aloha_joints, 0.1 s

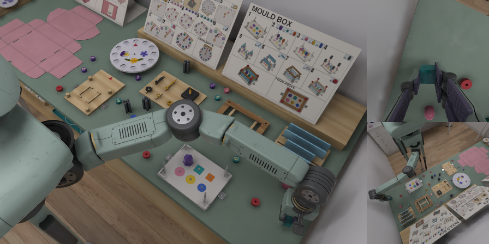R joints 32 102 98 58 76 90 71, 541 -579 68, 0 0 -100, -34 94 0, 24. Torso joints 619. Base. Camera 113 -516 987, 46 36 -81, 61 -79 0
[0.564, 1.777, 1.705, 1.018, 1.325, 1.566, 1.231, 0.20, 0.619, 0.000, 0.000, 0.000]

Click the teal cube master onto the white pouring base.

[0.450, 1.831, 1.679, 1.183, 1.291, 1.571, 1.028, 0.00, 0.619, 0.000, 0.000, 0.000]
